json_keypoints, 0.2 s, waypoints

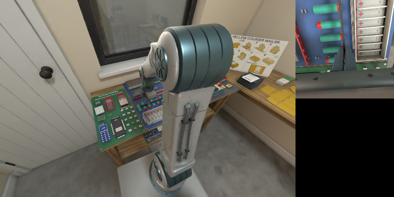R 421 -50 73, 1 -2 -100, -100 -7 -1, 3. Base. Camera -2 121 586, 64 -25 -72, -37 -93 0
{"arm": {"points": [419.4, -47.7, 193.1, 432.2, -49.4, 73.2, 409.1, -51.1, 73.0]}, "base": [0.0, 0.0, 0.000]}

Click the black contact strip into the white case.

{"arm": {"points": [368.6, -54.0, 192.9, 378.6, -58.7, 73.0, 358.7, -60.2, 73.0]}, "base": [-0.2, 0.0, 0.000]}
